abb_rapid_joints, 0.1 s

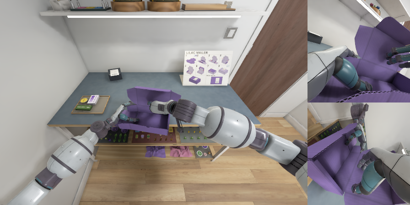R joints 67 45 -63 125 21 -53 -18, 674 -42 936, 76 -13 -64, 17 99 0, 64, tips 21 16 153, 30 100 155, 6 100 155. L joints 31 40 -28 98 128 -16 -34, 697 124 847, 23 -90 -38, -91 -6 -41, 90, tips 37 -4 154, 30 -115 155, 6 -115 155. Torso joints 480. Base. Head 0 45. Camera 195 -1 1446, 71 0 -71, 0 -100 0
T_ROB_R: MoveAbsJ [66.5,45.2,-63.3,125.2,21.0,-52.9,-18.2], vmax, fine, tool0;
T_ROB_R: g_MoveTo 63.8;
T_ROB_R: Set_thumb [21.3,15.9,153.1];
T_ROB_R: Set_index [30.1,100.0,154.7];
T_ROB_R: Set_middle [5.9,100.2,154.7];
T_ROB_L: MoveAbsJ [31.4,39.6,-27.9,98.5,127.7,-16.2,-33.7], vmax, fine, tool0;
T_ROB_L: g_MoveTo 90.4;
T_ROB_L: Set_thumb [37.3,-4.1,154.2];
T_ROB_L: Set_index [29.7,-115.4,154.9];
T_ROB_L: Set_middle [5.6,-114.6,154.7];
Set_torso [480.1];
Set_base [0.0,0.0,0.0];
Set_head [0.1,44.9];

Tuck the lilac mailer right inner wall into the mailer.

T_ROB_R: MoveAbsJ [67.9,44.9,-63.1,123.1,23.0,-51.6,-19.4], vmax, fine, tool0;
T_ROB_R: g_MoveTo 64.4;
T_ROB_R: Set_thumb [20.9,15.6,153.0];
T_ROB_R: Set_index [30.1,100.3,154.7];
T_ROB_R: Set_middle [5.6,100.8,154.7];
T_ROB_L: MoveAbsJ [30.8,38.2,-26.7,97.5,127.5,-17.3,-35.9], vmax, fine, tool0;
T_ROB_L: g_MoveTo 94.3;
T_ROB_L: Set_thumb [21.4,-0.5,153.3];
T_ROB_L: Set_index [29.3,-114.4,155.1];
T_ROB_L: Set_middle [5.6,-114.0,154.7];
Set_head [0.0,44.9];
